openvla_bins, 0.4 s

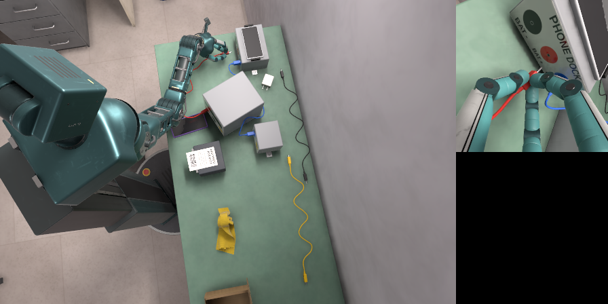R -19 -438 1304, 69 1 73, 51 71 -49, 6, tips 0 -13 155, 5 3 151, -12 7 155. Base. Camera 1253, 0 -19 -98

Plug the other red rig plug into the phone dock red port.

141 122 129 126 123 123 0 128 128 128 128 128 128 128 128 128 128 128 128
